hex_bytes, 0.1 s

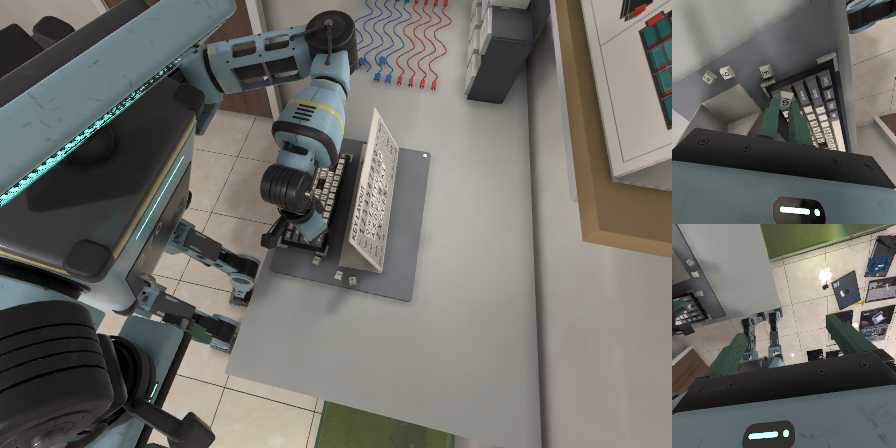R -188 435 16, 0 100 0, -24 0 -97, 110. L -67 690 346, 11 99 8, -63 1 78, 14. Base. Camera 770, -1 88 47, 100 1 0

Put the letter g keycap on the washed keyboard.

80080080080080080000075F8F97FA84480A984EB0800800800
